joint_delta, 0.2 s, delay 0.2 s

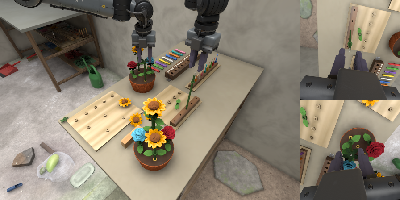R joints -2 17 -80 98 -1 -81 106, 86 35 198, 0 0 -100, -40 -91 0, 35. L joints -21 6 -19 112 17 -89 -58, 293 168 261, 1 -2 -100, -87 -50 0, 24. Torso joints 782. Base. Camera 723 -150 601, -67 22 -71, 32 95 -2

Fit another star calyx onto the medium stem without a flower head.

R500498501486498512496512 B500500500
